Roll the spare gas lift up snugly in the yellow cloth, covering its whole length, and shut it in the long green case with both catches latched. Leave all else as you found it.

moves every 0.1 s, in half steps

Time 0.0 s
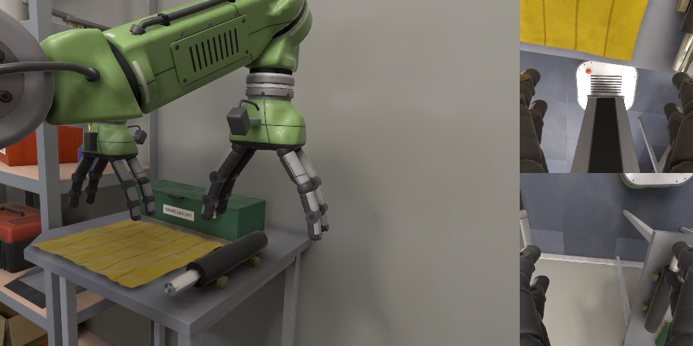C509 R503532358500600500408500539126t518426647i518574647m482574647r482426647e448496311 L434543404500600500592500461126t518574647i518426647m482426647r482574647e372496360

R499498498 L499498498t500499500i500501500m500501500r500499500
R501498506t500506500i500494500m500494500r500506500 L501496506t500494500i500506500m500506500r500494500
R505494518t500512500i500489500m500489500r500511500 L505492518t500488500i500512500m500512500r500488500
R517490541t500511500i500489500m500489500r500511500e527482524 L516484539t500489500i500512500m500512500r500488500
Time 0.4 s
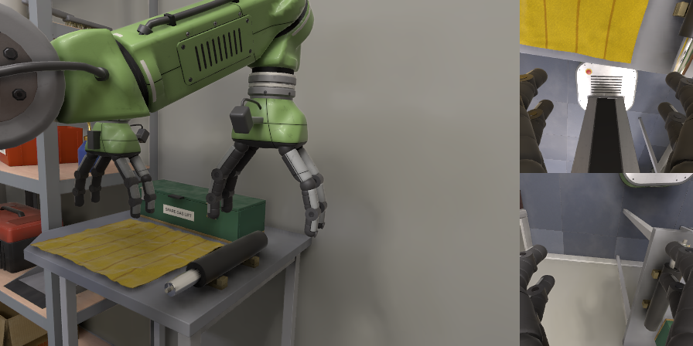C509 R504531361500600500408500539114t518435647i518565647m482565647r482435647e450495312 L435542406500600500592500461114t518565647i518435647m482435647r482565647e373495361

R528486565t500509499i500490499m500490499r500510499e542470541 L527472563t500491500i500511500m500511500r500489500
R529482583502496499500t500506500i500489500m500489500r500511500e547466551 L531464579502496499500t500494500i500511500m500511500r500489500
R525480592503488498500t500505500i500489500m500489500r500511500e544466553 L525462585503490498500t500495500i500511500m500511500r500489500
R506478584506476494500t500505500i500488500m500488500r500512500e529476543 L509462573504478495500t500495500i500511500m500511500r500489500
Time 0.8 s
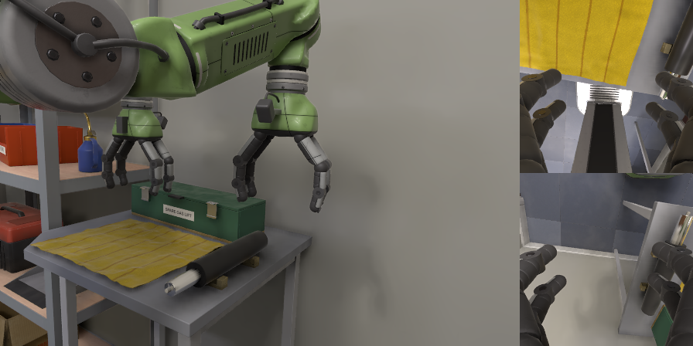C509 R510528378500600500406500534093t518443647i518552647m482552647r482448647e459489322 L441535423500600501594500465092t518556647i518449647m482449647r482551647e383490371

R483480567509464492500t500507500i500489500m500489500r500511500e509490525 L489464554507464492500t500493500i500511500m500511500r500489500
R465482548510454490500t500508500i500489500m500489500r500511500e491500505 L472470532508456491500t500492500i500511500m500511500r500489500
R454484533510452490500t500508500i500488500m500488500r500512500 L460476514511452491500t500491500i500512500m500512500r500488500
R451486523510450490500t500509500i500488500m500488500r500512500 L456480504511450491500t500491500i500512500m500512500r500488500
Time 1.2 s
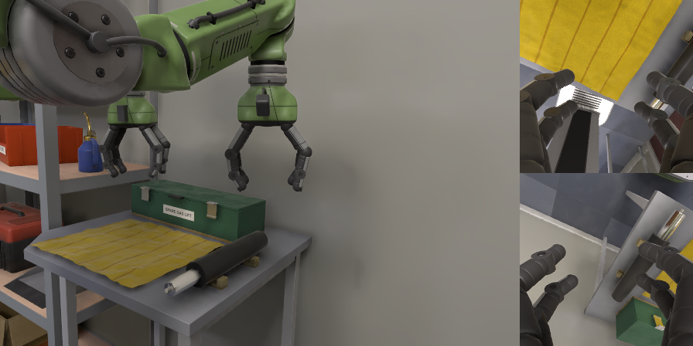C509 R504525388505600506400505507072t518452647i518540647m482540647r482460647e459487324 L436530429505600506600496492072t518548647i518460647m482460647r482540647e381491373

R451492519509450492500t500509500i500488500m500488500r500512500 L457484501508450491500t500491500i500512500m500512500r500488500
R452494520508452491500t500509500i500488500m500488500r500512500 L457486501507452489500t500492500i500512500m500512500r500488500
R453494522507452489500t500511500i500494500m500495500r500506500 L457488501506452490500t500489500i500506500m500506500r500494500
R452492520507452489500t500512500i500494500m500494500r500506500 L457486501506450490500t500488500i500506500m500506500r500494500
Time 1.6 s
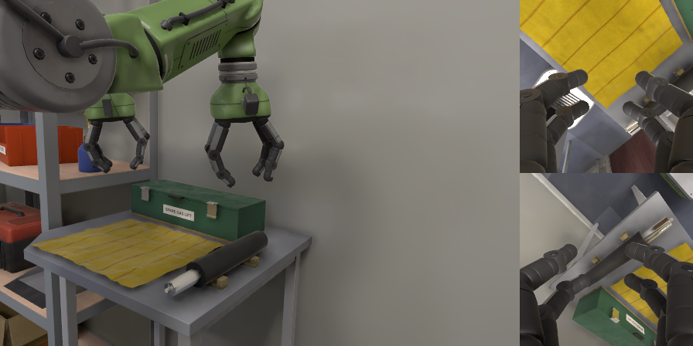C509 R493524393509598515406514468045t518466647i518527647m482527647r482473647e454489320 L426527430509598515594486531045t518534647i518474647m482474647r482526647e374495367

R451492519506452487500t500512500i500496500m500496500r500504500 L459486500506450487500t500488500
R450492517506452487500t500503499i500493498m500493498r500507498 L456486500506452487500t500496499i500508498m500508498r500492498
R450492517505452485500t500512496i500479493m500479493r500521493 L455486498505452485500t500488496i500521493m500521493r500479493
R450492517507452484500t500502500i500499500m500499500r500501500 L456486500505452485500t500497499i500502499m500502499r500498499
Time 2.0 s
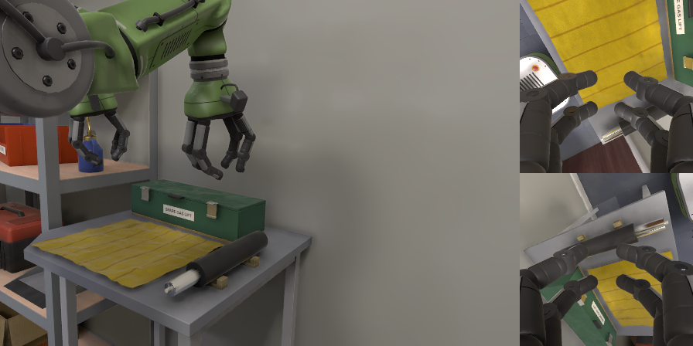C509 R483522397513596523425524439020t518478645i518513643m482514643r482487643e452490316 L418524430513596524575475561018t518522645i518487643m482487643r482513643e368498362

R453492518506452483500t500508499i500492498m500492498r500508498 L458486499505454484500t500491498i500507498m500507498r500493498
R453492518505454484500t500498502i500510503m500510503r500490503 L459486500505454484500t500502502i500489503m500489503r500511503
R454492519505454484500 L459486500505452484500
R459494517505460485500 L463488500504458486500
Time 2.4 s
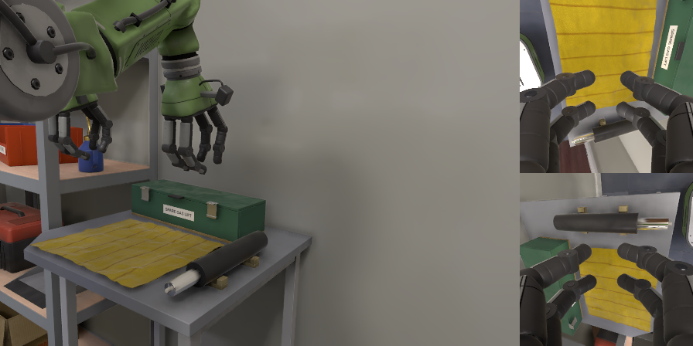C509 R474520402515594531453535419027t518478646i518520646m482521646r482480646e451491313 L409521431515594532547465581026t518522646i518479646m482479646r482521646e363501357

R469496511504470491500i500504501r500496501 L472490500503470489500i500496501m500496501r500504501
R482496505502482495500 L485494497502484495500t500501500
hold
L499500498500498500500
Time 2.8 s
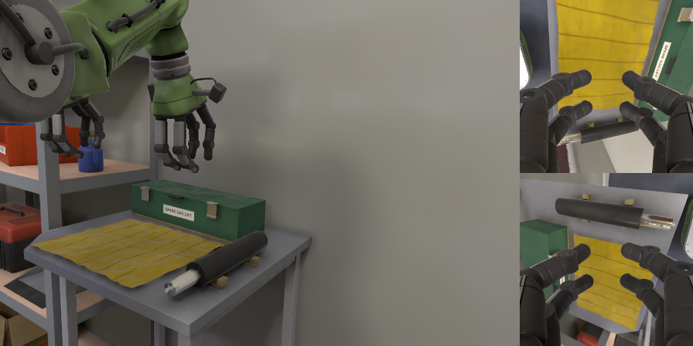C509 R471520403515593534463537415030t518477647i518523647m482523646r482477647e450491312 L406520431515593534537463585030t518523646i518477646m482477646r482523646e362502354

R501500497
hold
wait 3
R498498497 L498498497
hold
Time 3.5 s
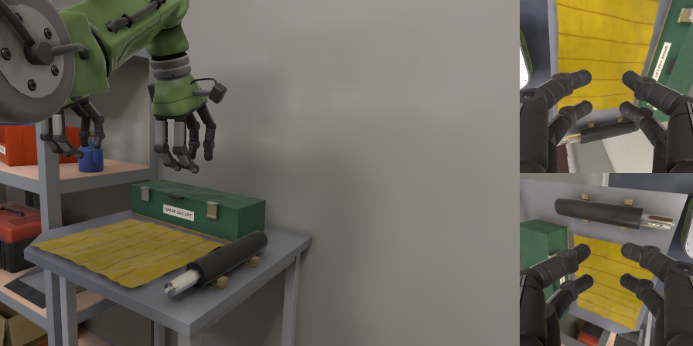C509 R471520403515593534463537415030t518477647i518523647m482523646r482477647e450491311 L406520431515593534537463585030t518523646i518477646m482477646r482523646e362502354

hold
hold
R499504498 L499504498
R499518498e499522498 L499518498e499518498
R499536498e499538498 L499534498e499536498
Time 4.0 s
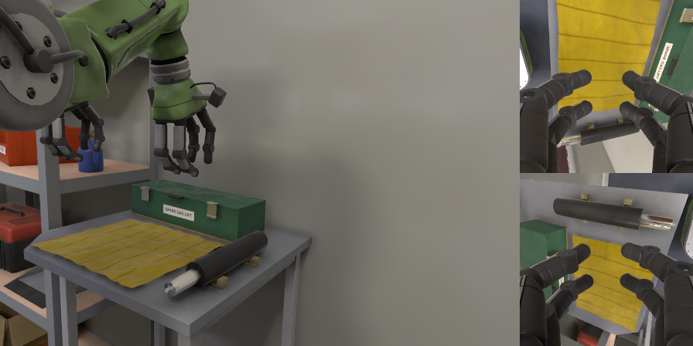C509 R471523403515593534463537415030t518477647i518523647m482523646r482477647e450492311 L406523431515593534537463585030t518523646i518477646m482477646r482523646e361503354

R499548498e499548498 L501548497e499548498
R499550498e501548497 L501548497e499548498
R499544498e499548498 L499544498e500548500
R499532498e500540500 L499532498e502540503
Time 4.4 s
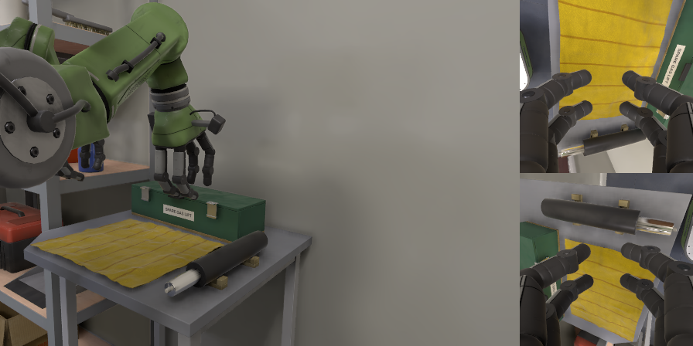C509 R471533403515593534463537415030t518477647i518523647m482523646r482477647e450502311 L406533431515593534537463585030t518523646i518477646m482477646r482523646e361513354

Re501522502
hold
hold
hold
hold
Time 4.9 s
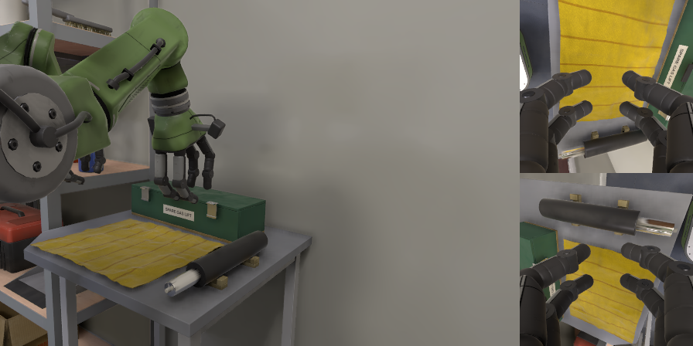C509 R471534403515593534463537415030t518477647i518523647m482523646r482477647e450505311 L406534431515593534537463585030t518523646i518477646m482477646r482523646e362516354

L499500498
R499500498 B504506497
B512515492
B522526486
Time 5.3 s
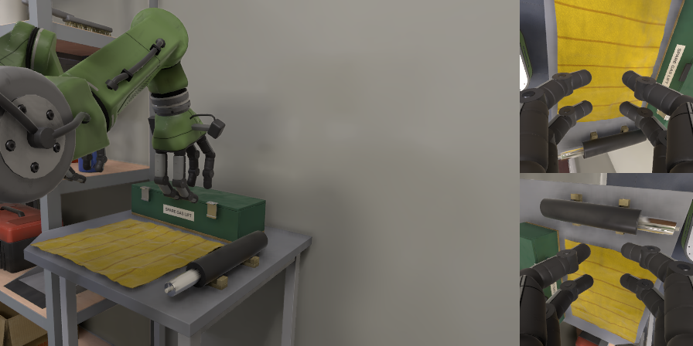C509 R470533404515593534461538416030t518477647i518523647m482523646r482477647e449505314 L407533433515593535538462584030t518523646i518477646m482477646r482523646e360516357

R493502508500500500500 B530536481
B536544477
B540548475
B541549474
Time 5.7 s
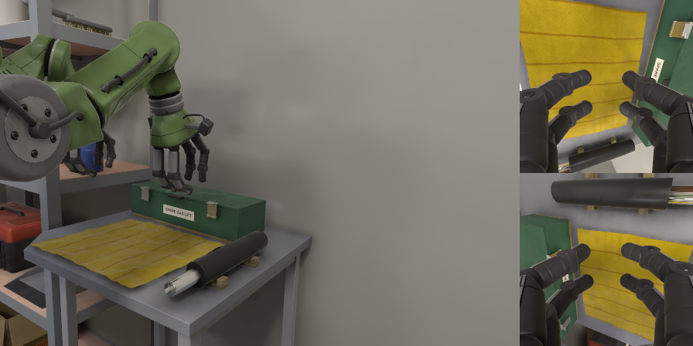C509 R464534422518593533456537418030t518477647i518523647m482523646r482477647e439505330 L403534456518593533544463582030t518523646i518477646m482477646r482523646e353516379

B540548474
B537544475
R503498493 B532538479
B525530484
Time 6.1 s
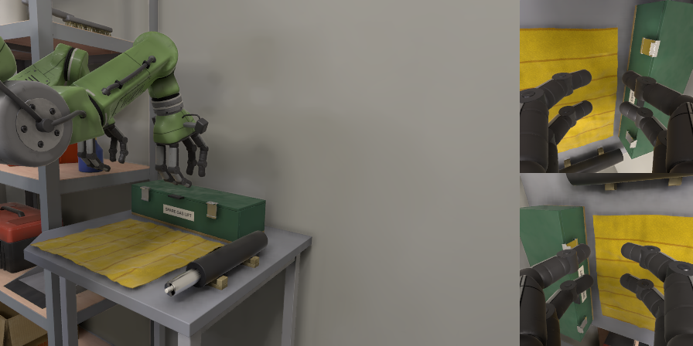C509 R462534439520593531451537421030t518477647i518523647m482523646r482477647e429505348 L402534476520593531549463579030t518523646i518477646m482477646r482523646e347516404

B516520490
B507509495
hold
hold
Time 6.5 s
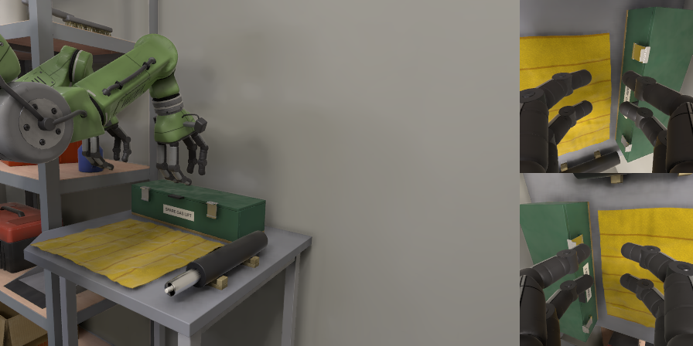C509 R461534441520593531449537422030t518477647i518523647m482523646r482477647e426505353 L402534479520593531550463578030t518523646i518477646m482477646r482523646e346516411

hold
hold
hold
hold
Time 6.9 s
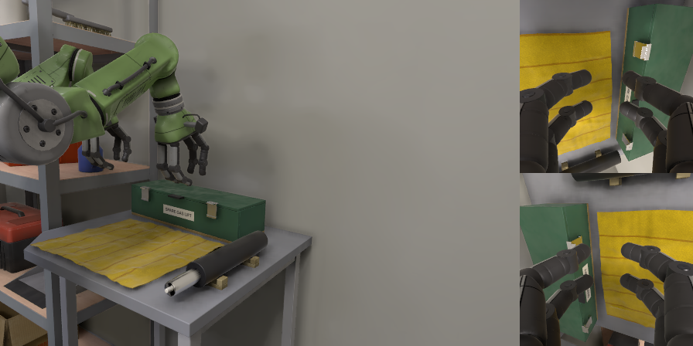C509 R461534441520593532449537422030t518477647i518523647m482523646r482477647e427505354 L403534479520593531550463578030t518523646i518477646m482477646r482523646e346516410

hold
hold
hold
hold
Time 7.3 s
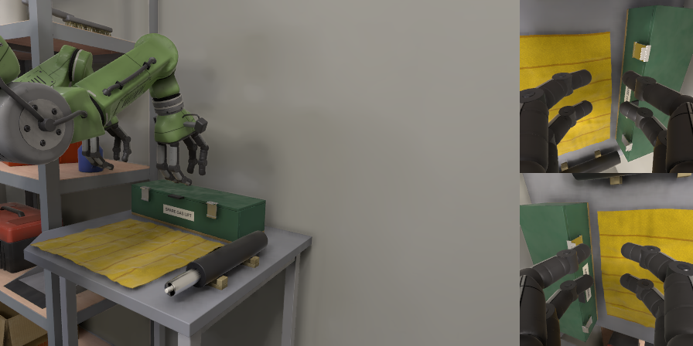C509 R461534441520593532449537422030t518477647i518523647m482523646r482477647e427505354 L402534479520593531550463578030t518523646i518477646m482477646r482523646e346516411

E504497
E516487
E528478
E528478
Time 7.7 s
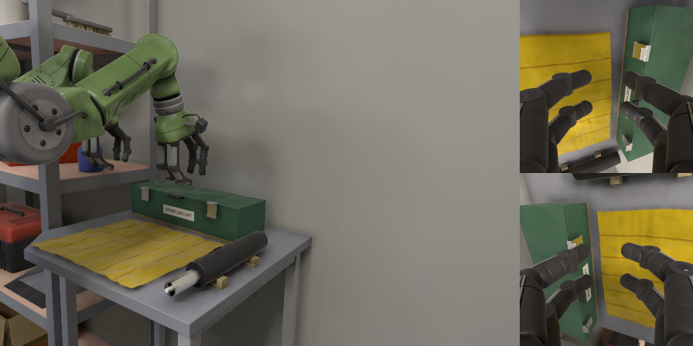C509 R461534441520593531449537422030t518477647i518523647m482523646r482477647e427505354 L403534479520593531550463578030t518523646i518477646m482477646r482523646e346516411

hold
hold
hold
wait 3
R498500501
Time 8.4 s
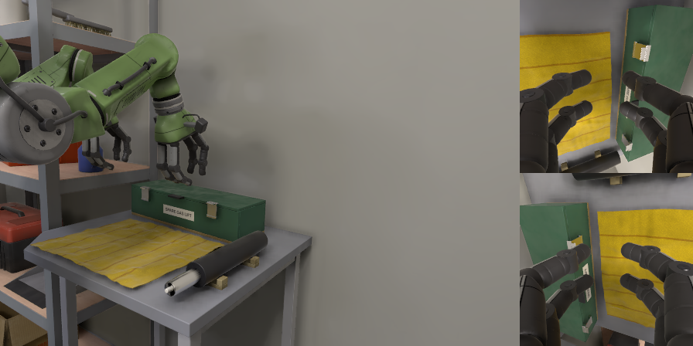C509 R461534441520593531449537422030t518477647i518523647m482523646r482477647e427505354 L403534479520593531550463578030t518523646i518477646m482477646r482523646e346516411

R497502514 L501502502
R493504530502500499500 L504506507
R490508556 L507512512502500499500
R486512580503500498500 L512516516503500498500
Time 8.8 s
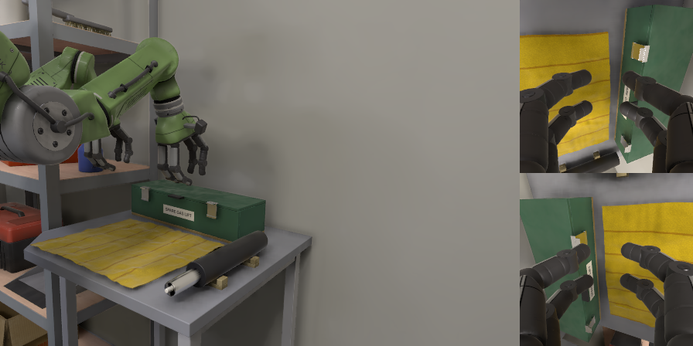C509 R460535447520593532450538422030t518477647i518523647m482523646r482477647e428506359 L403535480520593532550462578030t518523646i518477646m482477646r482523646e347517411

R483514603505500497500 L517524523503500498500
R479518617505500497500 L521530529505500497500
R478518623505500497500 L524534534505500497500
R478518623506500498500 L525534536507502496500
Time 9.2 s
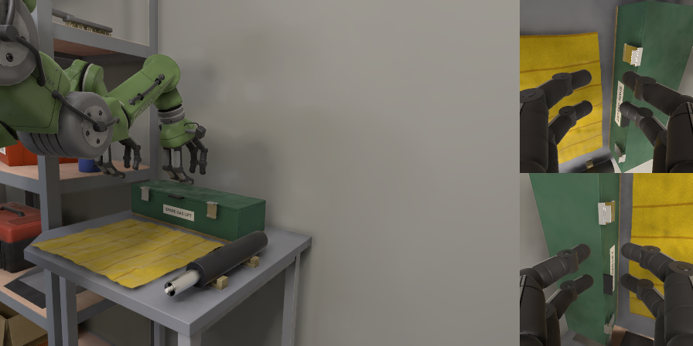C509 R457539471523591534450540423030t518477647i518523647m482523646r482477647e431506377 L408541487522591534549459577030t518523646i518477646m482477646r482523646e349519414

R478518623508500497500 L525534536507502496500
R478518623508500497500 L526534533507500496500
R477518621507500496500 L523532528505500497500
R480516619 L519528523505500497500
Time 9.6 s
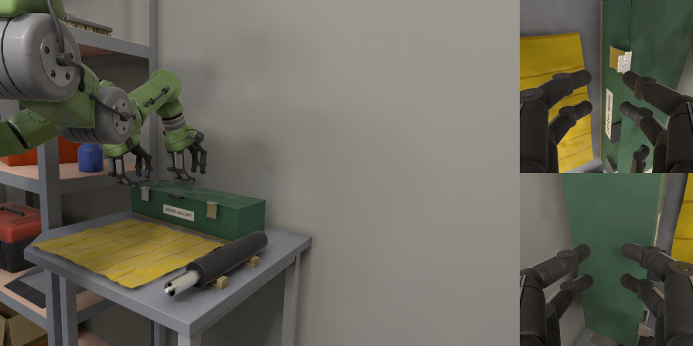C509 R452543497525590536451544425030t518477647i518523647m482523646r482477647e431502398 L413548494524590538549455575030t518523646i518477646m482477646r482523646e351521417

R483516603506500498500 L513524518
R485518581506500498500 L510522512502500496500
R489530550 L505522504
R495538522504500500500 L502520499
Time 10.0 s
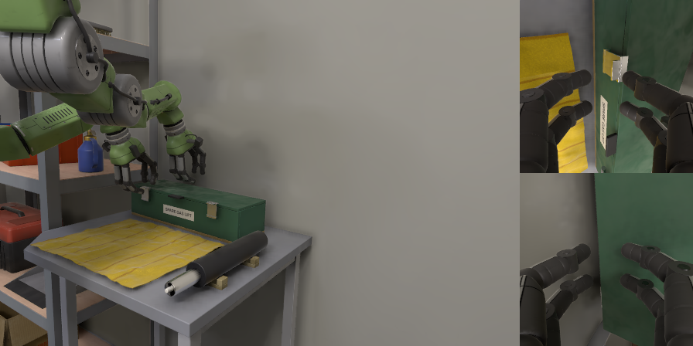C509 R449548515526589538452546426030t518477647i518523647m482523646r482477647e430495413 L416554498526589539548454574030t518523646i518477646m482477646r482523646e352522417

R499538503 L501516497
R501528497 L501512497
R501518497 L501514497
R501520497 L501520497
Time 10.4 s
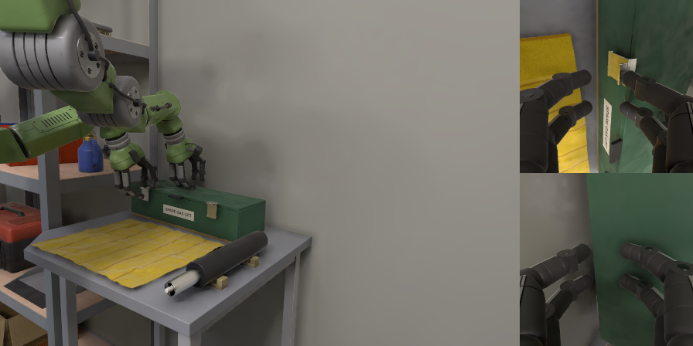C509 R449553516526588539451547426028t518477647i518520646m482521645r482477647e430496414 L416557497526588539548453574030t518523646i518477646m482477646r482523646e351522417

R503520498i500503501m500503501 L499522498
Ri500505502m500505502 L495526496
Ri500506502 L493528493
Ri500507503m500507503 L490528492t500496500
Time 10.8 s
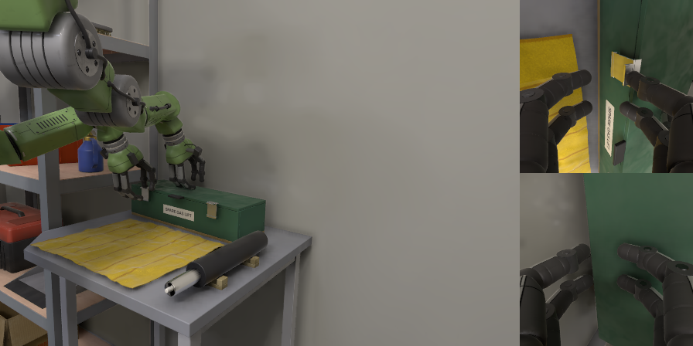C509 R449553515526588540451547427026t518477647i518519645m482519645r482477647e430496414 L415558497527587541548451573035t518528647i518477646m482477646r482523646e350523415

Ri500508503 L489528490
Ri500508503m500508503 L486528490t500491499
Ri500509503m500508503 L487526491t501488499
Ri500509503m500509503 L487526491492500503500t501484498
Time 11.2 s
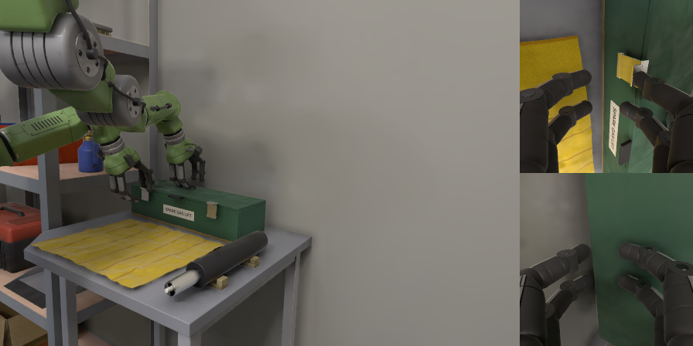C509 R449553515526588540451547427027t518477647i518520646m482520646r482477647e430496414 L414559495527587542548450572041t518534648i518477646m482477646r482523646e348523413

Ri500510503 L487526491t501481497
Rm500509503 L487526491t501478496
Ri500510503m500509503 L487526491t501476495
Ri500510503m500510503 L487526491t501473494
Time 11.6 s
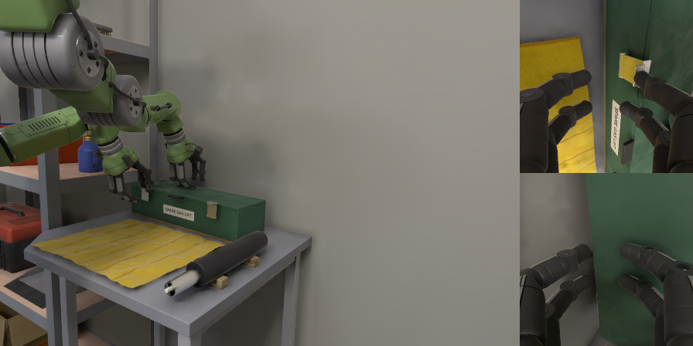C509 R449552516526588540451547427028t518477647i518521646m482521646r482477647e430496414 L413559495528586542549449571042t518535648i518477646m482477646r482523646e347523412

Ri500510503 L487526491t501471493
Ri500511503 L489528493t502477494
R501522497m500510503 Lt500502501
Ri500511503m500511503 L499498498t500513504
